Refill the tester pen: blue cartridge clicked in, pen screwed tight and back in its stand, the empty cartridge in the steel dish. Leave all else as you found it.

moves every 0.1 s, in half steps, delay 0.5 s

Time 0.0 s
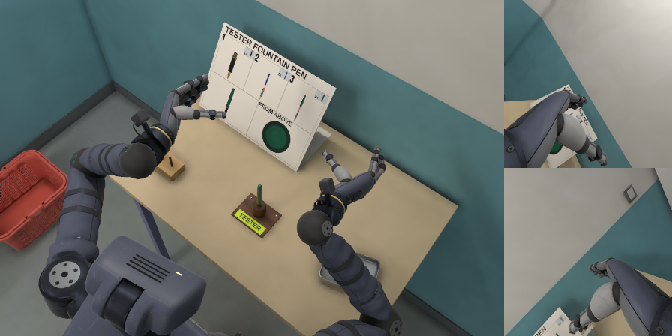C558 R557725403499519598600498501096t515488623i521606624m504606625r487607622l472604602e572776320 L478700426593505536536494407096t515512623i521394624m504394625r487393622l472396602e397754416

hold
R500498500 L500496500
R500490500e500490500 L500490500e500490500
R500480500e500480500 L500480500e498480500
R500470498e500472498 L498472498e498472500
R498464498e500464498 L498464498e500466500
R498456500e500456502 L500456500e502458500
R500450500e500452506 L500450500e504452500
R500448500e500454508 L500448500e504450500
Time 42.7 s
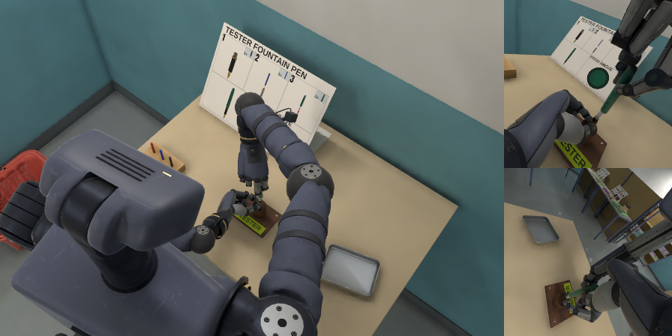C558 R505768412500600500508500400006t515539623i524558625m507562625r490543556l478542551e530701369 L503800411584550522525500403000t516461623i516444625m507455563r490457556l478458551e393757372

R517518525500582500500t500510496i499498499e531512484
R518528529500582500500e531520480
R520538531500582502500e533526476
R520546535502584500500
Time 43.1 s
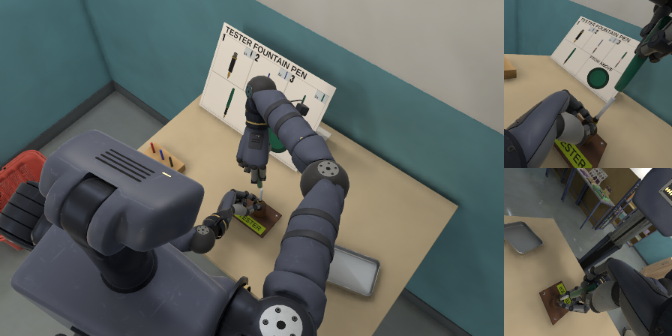C558 R505759413500600500476500403006t515539623i524557625m507562625r490543556l478542551e535698368 L503800412584550522525500403000t516461623i516444625m507455563r490457556l478458551e393757372

R520552537502584500500t500508497i500496499m499493497
R522556535502582500500
R522558533502582500500
R518556529502580500500e536528462
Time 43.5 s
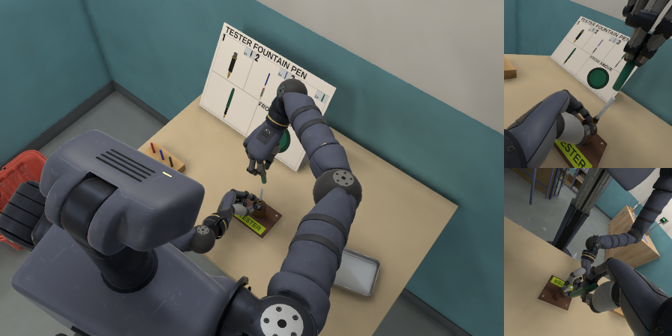C558 R509764419500600499423499436006t515540623i523558625m507562625r490543556l478542551e541701365 L503800412584550522525500403000t516461623i516444625m507455563r490457556l478458551e393757372

R515552523502574500500e534522464
R511548519502568498500e528520468
R507542512502560498500e526516471
R504534508502554500500e521510477
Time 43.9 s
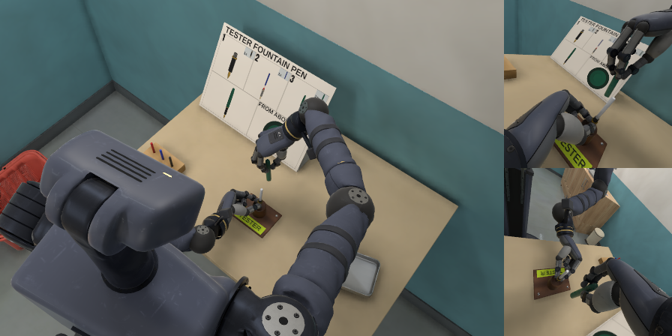C558 R513775427500600499400500494005t515539623i524558625m506562625r490543556l478542551e548709359 L503800412584550522525500403000t516461623i516444625m507455563r490457556l478458551e393758372

R504528504502546500500e517506481
R502522500502538500500e513500489
R500526498502522500500t500505499i499499500m500495499e504502496
R500528500e492512502 Lt508470484i507532481
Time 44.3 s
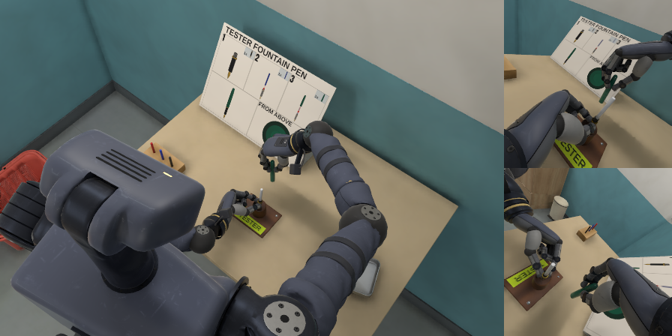C558 R516787433500600499415501552005t515539623i524558625m506562625r490543556l478542551e556715350 L503800412584550522525500403000t516461623i516444625m507455563r490457556l478458551e393757372

R502522500m500495498 Lt502476487i506528484
Lt502475486i506529483
Lt503474486i507530482
Li507531481
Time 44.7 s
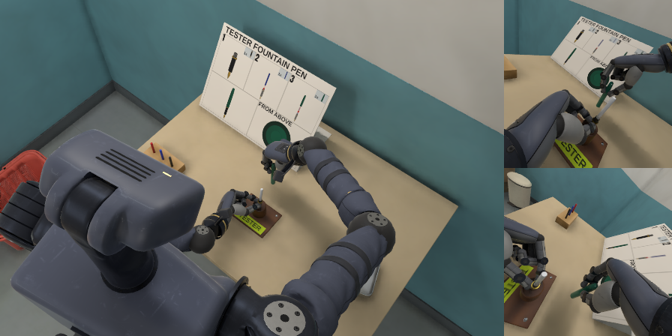C558 R516793433499600500432500573005t515539623i524558625m506562625r490543556l478542551e558715348 L502800411584550522525501403000t517456621i517449624m507455563r490457556l478458551e392757372

Lt500500501i500504499m500502511r500503509l501503508
Li501504499m500502510r500502508l501503507
R506500500 Lm500501507
R508500500 Lt501498500i501505498r500500501l500500501
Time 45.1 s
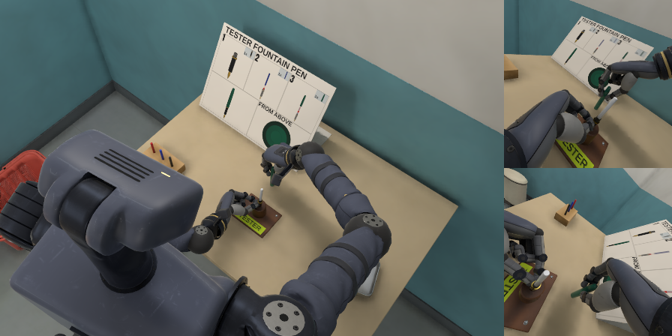C558 R516795433499600500432500573006t516539624i523558625m506561625r490543556l478542551e557717348 L502800411584550522525500403000t515455621i517448624m507455563r490457556l478458551e392757372

Lt501497499i501506497m500500498r500500499
Lt501495499i501508497l500499499
Lt501495498r500500498
Lt502494498i502510497m500500499l501500499
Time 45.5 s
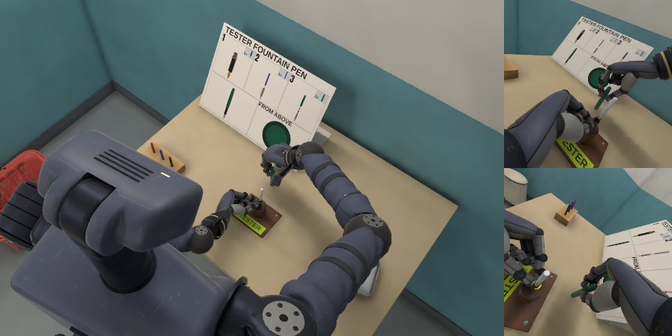C558 R516795433500600500432500573006t516539624i523558625m506561625r490543556l478542551e557717348 L502800411584550522525500403000t515456622i517448625m507457572r490459564l479461557e392757372

R504506498t499504498m500497499 Lt502493497i502511495l501500499
R504516496t499503499i500499500m500498499r500500501l500499501 Lt502491497i502513495m500499499
R504518496 Lt501495499i501508497r500499499
R504514498t499503499i500500499r500499502l501499502 Lt501499500i501504499
R504510500 Li501505498r500500501
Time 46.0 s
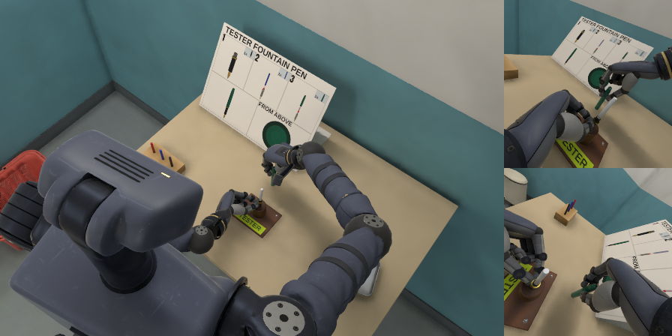C558 R517795433500600500432500573006t516539624i523558625m506561625r490543556l478542551e557717348 L502800411584550522525500403000t514456622i516447625m507457570r490459562l479460557e392757372

R502508500t500502499r500499502l501500502 Lt502497499i501507498m500500501
R502506500
Ri500500501r500500502l500499502 Li501506498
Rm500498500 Lt502498499i501505498l500500501
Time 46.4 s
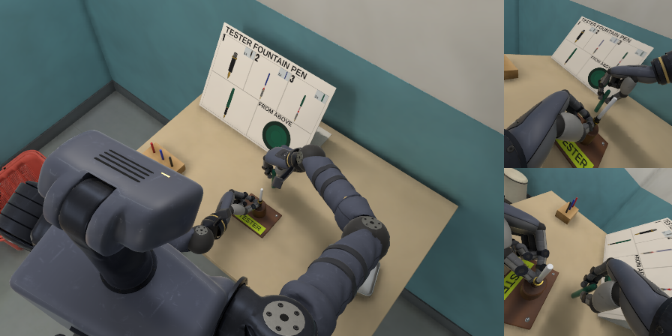C558 R517798433499600500432500573007t515538624i524558625m506562625r490543557l478541552e556719347 L502800411584550522525500403000t514456623i516447625m507456569r490459561l479460556e392757372

hold
hold
Rt500501500m500499500
Rt500499500m500500499
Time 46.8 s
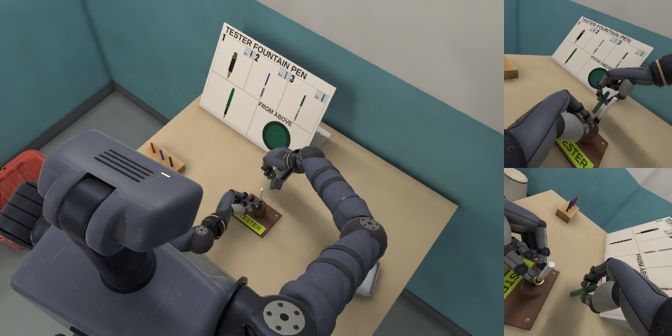C558 R517799433500600500432500573007t515538623i524559625m506562625r490542559l479541554e556720347 L502800411584550522525500403000t514457623i516447625m507456570r490459562l479460556e392757372

Rt500498500i500502500m500502500
R504502500t500497500i500503500m500503500
Rt500496500i500505500m500504500
Rt500493500i500506500m500505500r500499501l500500501
Rt500493501i500505500m500503500r500500502l500500502
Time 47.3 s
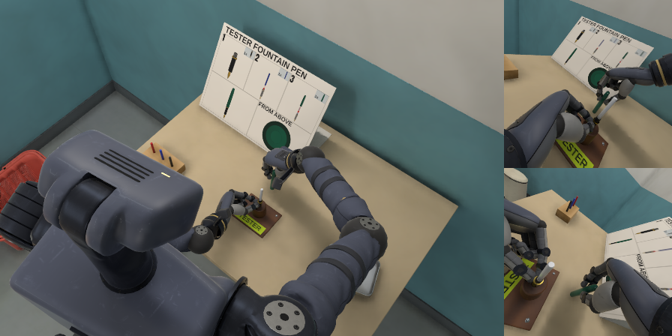C558 R517799433500600500432500573008t515537624i524559625m506562626r490542560l478540555e556720347 L502800411584550522525500403000t514457623i517447625m507456570r490459563l479460557e392757372

Rt500494501r500500502
Rr500500502l500500502
Rr500500502
R502492500l500500502
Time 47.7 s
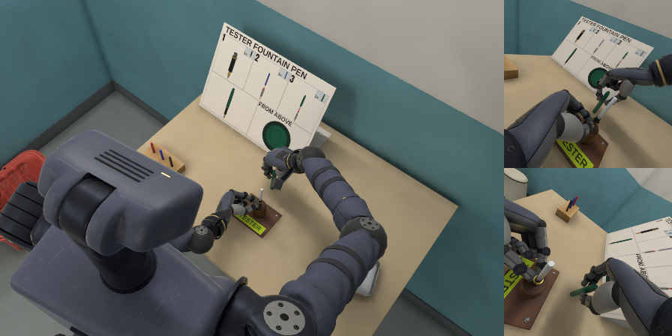C558 R517800433500600500432500573015t515534624i524563625m506566626r490542560l478540555e556720347 L502800411584550522525500403000t514457623i517447625m507456570r490459563l479460557e392757372

R504478500t500499500r500500502
R504460500
R504444500
R504444496494510508500t500504499i500499499m500498499r500499501l501499501
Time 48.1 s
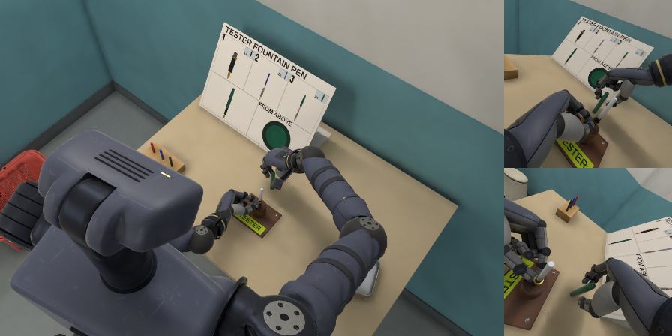C558 R517800433500600500432500573025t515527624i524567625m506568626r490541563l478540557e555720347 L502800411584550522525500403000t514457623i517447625m507456570r490459563l479460557e392757372

R506456492483526523500t501509498i500496499m500495498r500499499l501499499
R505468484476536535500t500504499i500499500m500498499r500499501l501499501e521490483
R506474472476540539500t500507498i499497499m500497499r500500499l500500499
R504474462480542539500t501511497i499494499m500495499r500500497l500500497
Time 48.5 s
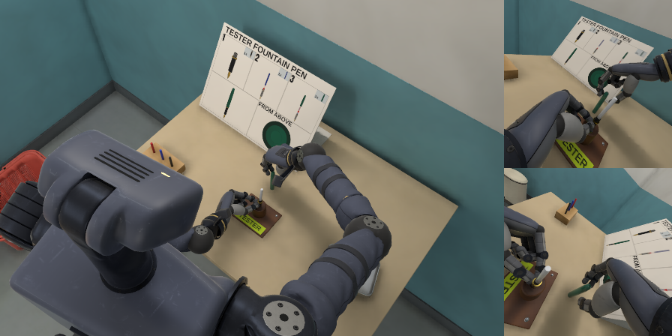C558 R517793433500600500432500573026t515526624i524567625m506568626r490541565l478540559e559715347 L502800411584550522525500403000t514457622i517447625m507456570r490459563l479460557e392757372

R503480452482542541500t501511497l501500497
R499484450485540543500t499492502i501503501m501503501r500500502l500500502
R497490448489538543500r500500502l500500502
R497494452492538542500
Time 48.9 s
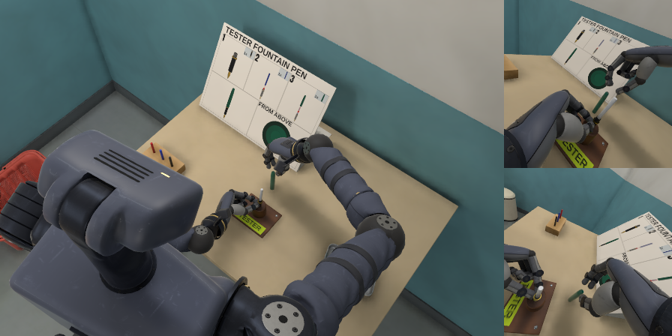C558 R516784430481597489449499586017t516532623i524565625m506564624r490540565l479539559e565712343 L502800411584550522525500403000t514457622i517448625m507456570r490459563l479460557e392757372

R494500458496536540500m500501501r500500501l500500501e522520435
R494506468498534536500e511524443
R493512476500530532500e501534448
R493512484502526530500
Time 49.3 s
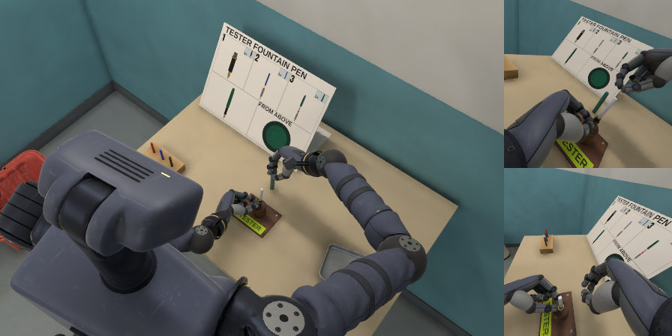C558 R515779420448585489478499598011t516536622i523562624m506563624r491540564l479539558e574715329 L502800411584550522525500403000t514457622i517447625m507456570r490459563l479460557e392757372

R493514490502524526500
R490518495503518518500
R484526501
R482528505
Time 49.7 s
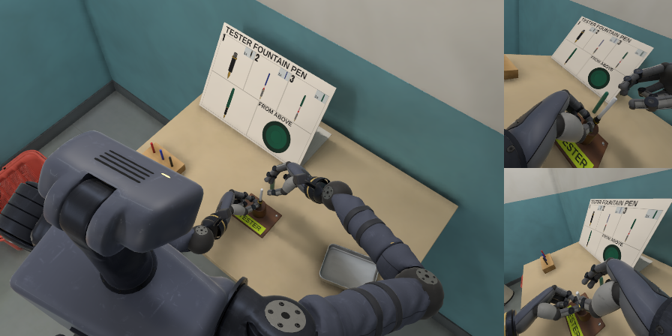C558 R513778412427569501502500600021t515529624i524565625m507565625r491540565l479539559e577719318 L502800411584550522525500403000t514457622i517447625m507456570r490459563l479460557e392757372

R486522505
R492514502t500505501i500496501m500495500
hold
Rt500505500i500495500m500495500
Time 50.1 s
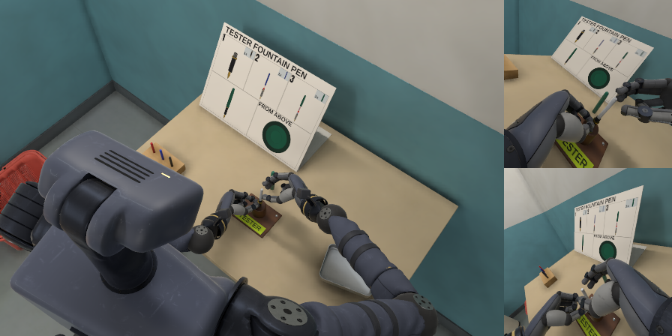C558 R510780410417554516520500598021t515529624i524565625m507565625r491540566l479539559e574728310 L502800411584550522525500403000t514457622i517447625m507456570r490459563l479460557e392757372

Rt500506500i500493500m500494500
Rt500506500i500493500m500500499
Rt500505500i500494500
Rt500506499i500493499m500501499
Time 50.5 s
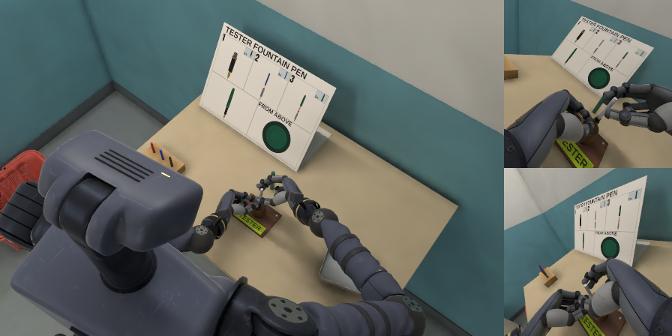C558 R506785411417553517520500598018t515530625i524564626m507563626r491540566l479539559e571732311 L502800411584550522525500403000t514457622i517447625m507456570r490459563l479460557e392757372

Rt500502499i499498499m500498500
Rt501506497i499496498m499495499r500500499l500500499
Rt501511496i498495498m499493498r500500497l501500497
Rt501507497i499496498m500496498
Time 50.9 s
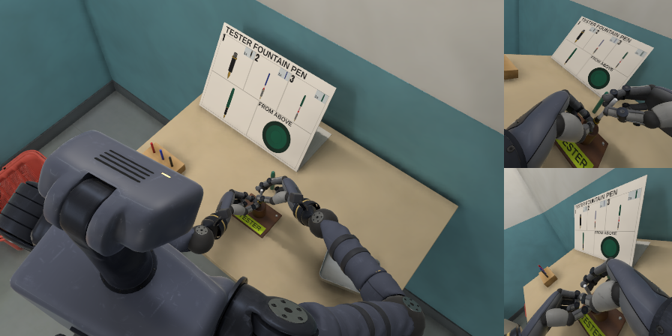C558 R506785411417553517520500598006t515537625i524556626m507560626r491540566l479539559e571732311 L502800411584550522525500403000t514457622i517447625m507456570r490459563l479460557e392757372

Rt501508498m500495498r500500497l501501497
Rt501508497i499496498r499500497l501501497
R504498500t501509497
R504494500m500494498r500500497l500500498
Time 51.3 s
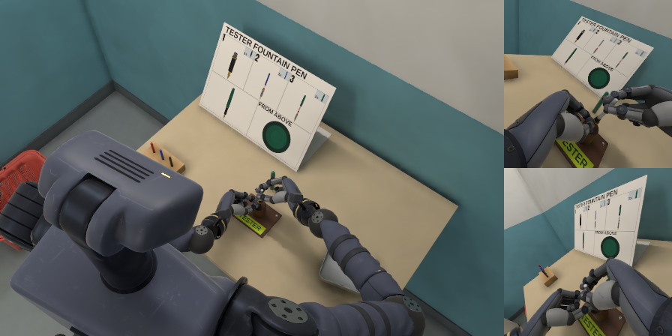C558 R506785411417554517520500598000t515541623i524552625m506559625r491540565l478539559e571732311 L502800411584550522525500403000t514457622i517447625m507456570r490459563l479460557e392757372

R504488500r500501497l500500498
R504482500t502511496i499495498m499493497l500500498
R504478498t502512495i499494498m499493496r500501498l500501498
R504474498t502512495r500501498
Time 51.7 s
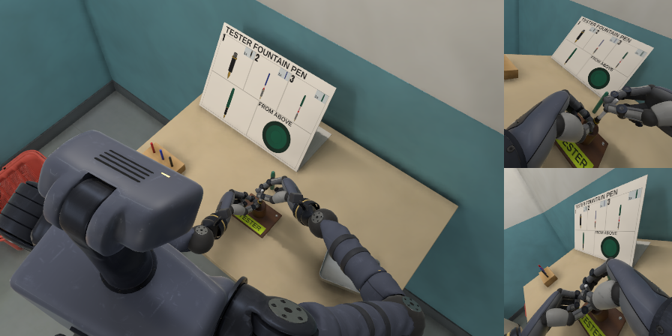C558 R506785411417554517520500598000t515543623i523552624m506559625r490540561l479540555e571732311 L502800411584550522525500403000t514457622i517447625m507456570r490459563l479460557e392757372

R506474500
R506474500m500495498r499501499l500501499
R506480498r499501499
Rr500501499
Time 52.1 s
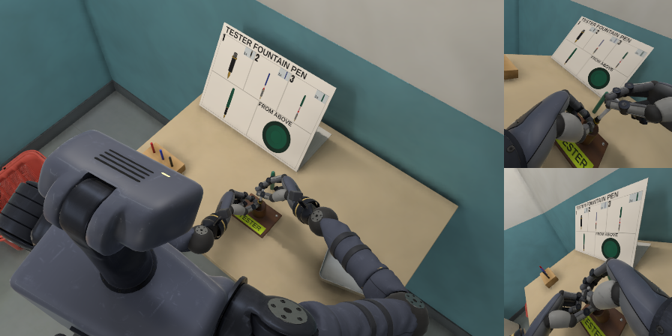C558 R506782411417553517520500598000t514545623i523551624m506557625r490541558l479540552e573729312 L502800411584550522525500403000t514457622i517448625m507456570r490459563l479460557e392757372

Ri498493497
hold
R502500500
hold
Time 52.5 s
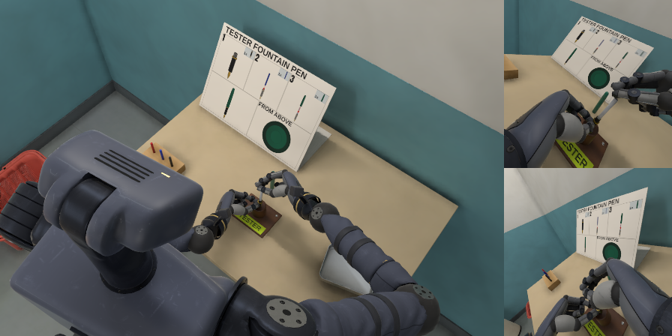C558 R506777412417553517520500598000t514546622i524551625m506555623r490542556l478541551e576724314 L502800411584550522525500403000t514457622i517447625m507456570r490459563l479460557e392757372

Rt502502499i499497499m500499500r499501498l500501499
Rt502500500i499499500m500501500r499501499 Lt502499500i501504499m500501501
Rt501493502i500505501m500504501r500499504l501499503 Lt501505501i500498500m500501502r500500502l500500501
Rt501486502i500512501m500509501r500497509l501498507 Lt501512502i499491501m500500503l500500502
Rt501484502m500509502r500498507l501497509 Lt501513502i499489501m500500503r500500502
Ri500509500m500506501 Lt501512501i499488501r500500502
Rr500500502 Lt500505500i499492500l500501501
Rr500500502 Li499497500
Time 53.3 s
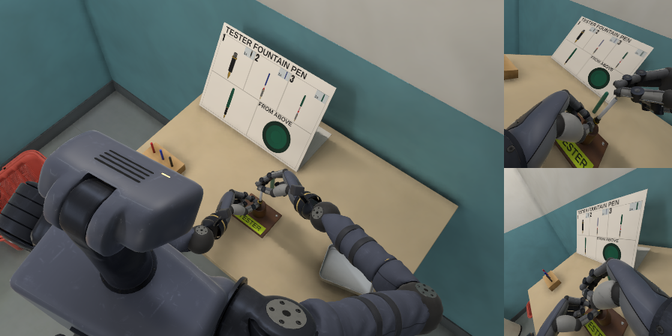C558 R506776411417554517520500598000t514545622i524552625m506556624r490543555l478542550e576722314 L502800411584550522525500403000t514457622i517447625m507456571r490459563l479460557e392757372

Rr500500502 Li500501500
Rr500500502 L498500502i500502500
L500502504e502502492
L502504506t500496500i500505500e503502490
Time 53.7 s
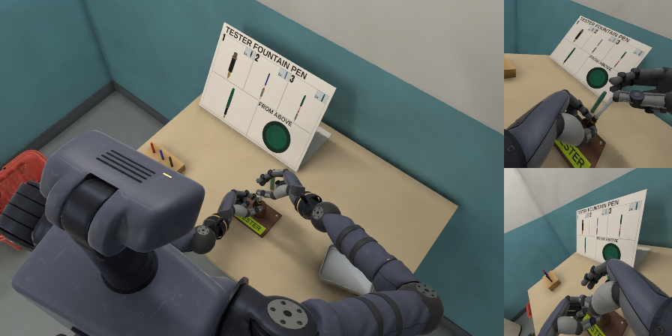C558 R507776411417553517520500598020t515529625i524564626m506565626r490541563l479539559e576722314 L504800411584550521525500403009t515470624i516436626m507457574r490459565l479460559e393758372

hold
Lt500496500i501505500
Lt500497500i501506500
Lt500497500
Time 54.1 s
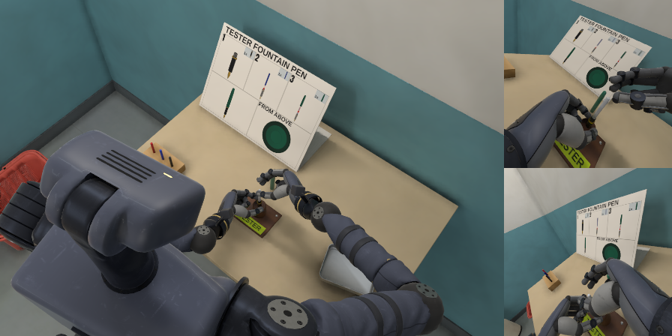C558 R507776411417553517520500598022t515528625i524565625m506565626r490541565l479539560e576722314 L504800411584550521525500403011t515471624i515435625m507457574r490459566l478461559e393758372

Lt500497500i500506500
Lt501495498i501507497
Lt502484495i503517493m500500497r500500497l501499498
Lt503474489i505525487
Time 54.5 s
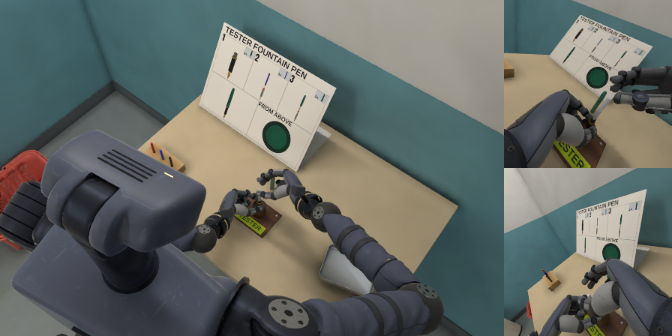C558 R507776411417553517520500598022t515528625i524565625m506565626r490540566l479539560e576722314 L504801412584550521525500403004t515467624i516440626m507457574r490459566l478461559e393758370

Lt503472488i505526487m500500497r500500497l501499497
Lt503475490i505524489m500500497r500500497
Lt502484494i503517493m500500497l500500498
Lm500500497r500500497l500500498
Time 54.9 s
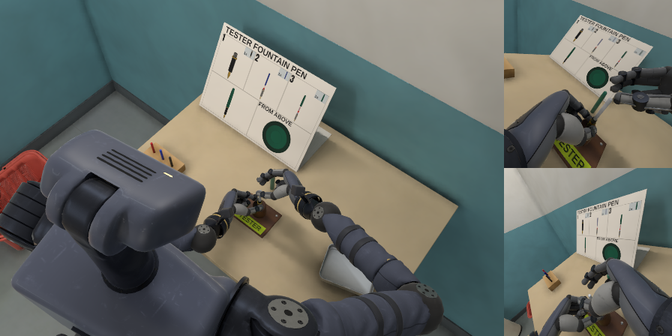C558 R507776411417553517520500598022t515528625i524565625m506565626r490540566l479539560e576722314 L504801412584550522525500403002t515466624i516443626m507457574r490459566l478461559e393758370

Lm500500497r500500497l500500498
Lm500500497l500499498
Lm500500497r500499497l500499498
hold
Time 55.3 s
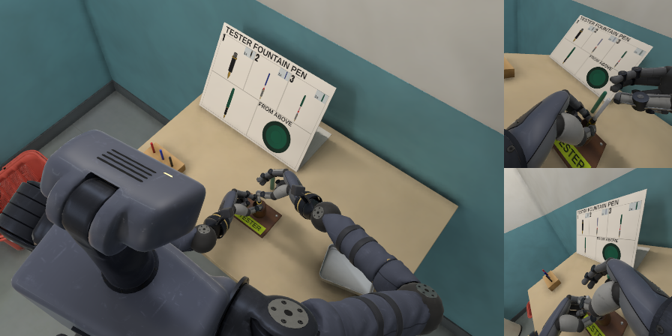C558 R507776411417553517520500598022t515528625i524565625m506565626r490540566l479539560e576722314 L504801412584550522525500403000t515464624i516444625m507457570r490459562l479460556e393758370

R496500500 Lm500499498l500499498
Lm500499498r499499499
hold
R500498500
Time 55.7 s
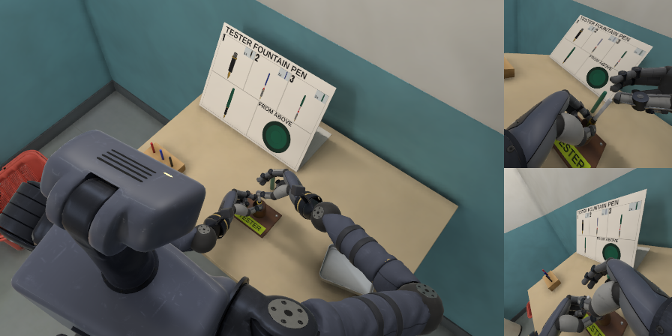C558 R507776411417553517520500598022t515528625i524565625m506565626r490540566l479539560e576722314 L504801412584550521525500403000t515465624i517444625m507456566r490459559l479459554e393758370

hold
R500502500
R500512500
R500522500 Lt503484494r500499499
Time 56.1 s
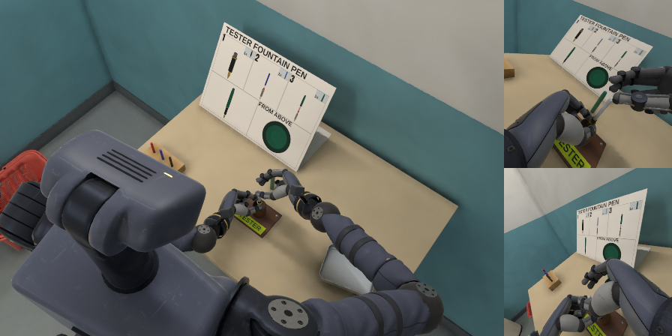C558 R506776411417553517520500598022t515528625i524565625m506565626r490540566l479539560e576722314 L504801412584550521525500403000t515465624i517444625m507456564r490458557l478458552e393758370

R502528500
R502528500
R500528500
R500526500
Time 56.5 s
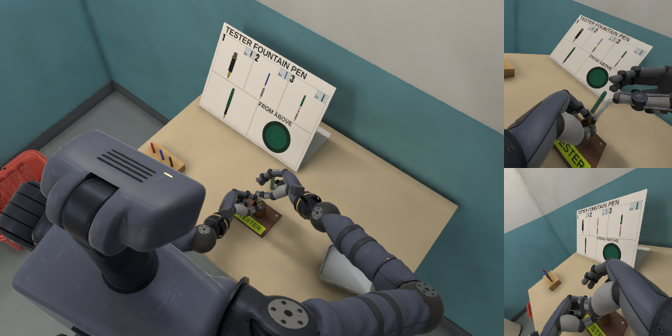C558 R506777411417553517520500598022t515528625i524565625m506565626r490540566l479539560e576723314 L504801412584550521525500403000t515465624i517444625m507455563r490458557l478458551e393758370

R502516500502500500500
hold
R500500500
Rt500505500i500496500m500495500
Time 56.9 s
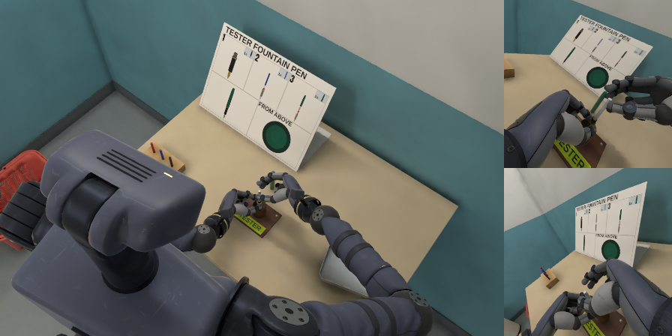C558 R506782411417553517520500598022t515528625i524565625m506565626r490540566l479539560e571731311 L504801412584550521525500403000t515465624i517444625m507455563r490457556l478458551e393758370

Rt500506500i500495500
Ri500495500m500494500
Rt499505500i500495500m500494500
Rt499505500i500495500m500494500 Lt504483494
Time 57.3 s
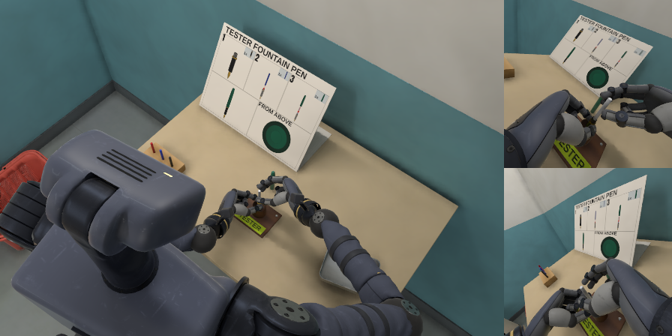C558 R507785411417553517520500598022t515528625i524565625m506565626r490540566l479539560e569734310 L504801412584550521525500403000t515465624i517444625m507455563r490457556l478458551e393758370

Rt500505500i500494500m500494500
Rt500505500i500494500m500494500
Rt500500499i500494499m500499499
Rt501509497i499497498m500496497r500500499l500500499
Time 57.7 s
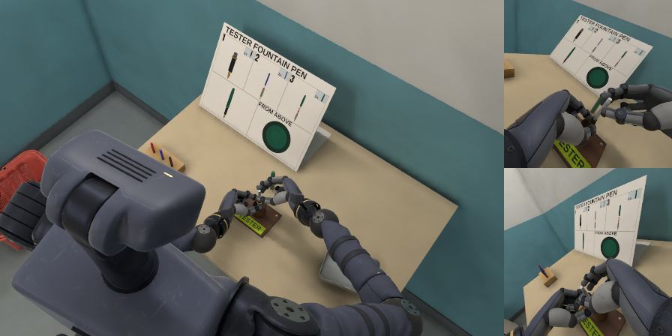C558 R507785412417553517520500598012t516533625i524561625m506560626r490540566l479539560e569733310 L504801412584550521525500403000t515465624i517444625m507455563r490457556l478458551e393758370

Rt502517494i498495497m499494496r500500497l500500498
Rt502522492i498494497m499491496l501500497
Ri498492497r500500497
Rt502518493i498491497r500500497l501501497
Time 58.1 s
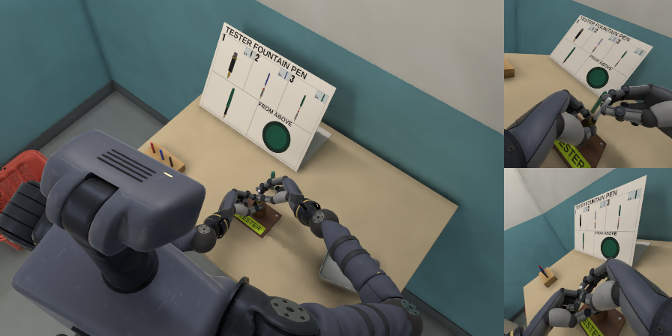C558 R507785412417553517520500598003t515536625i524555626m506554627r490540566l479539560e569733310 L504801412584550522525500403000t516465624i517444625m507455563r490457556l478458551e393758370

Ri498490496
Rr500500497l500500498
Rr500501497l500500498
R500496500
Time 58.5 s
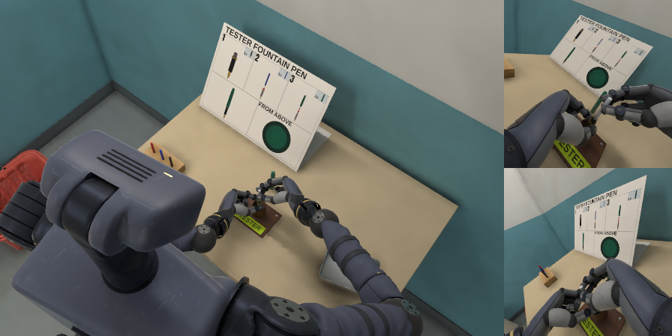C558 R507785412417553517520500598001t515539624i524555625m506554625r490540563l479539557e569733310 L504801412584550522525500403000t516465624i517444625m507455563r490457556l478458551e393758370

R500490500r500501497l500501498
R498484500
R498480500 Lt503482493i502519492
R500474502t504518493m500491495r500501499l500501499 Lt503478491i503522489
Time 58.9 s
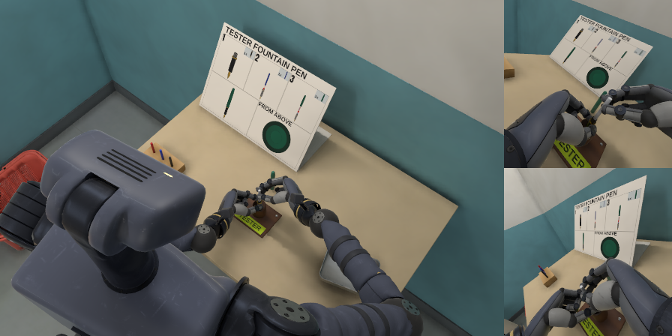C558 R507785412417553517520500598000t515539624i525554625m506553625r490541559l479540554e569733310 L504801412584550522525500403000t516465624i517444625m507455563r490457556l478458551e393758370

R500474500 Lt503479492i504521491
R500474500 Lt502483494i503517493m500499499l500500499
R500476498
R500484498e512478509
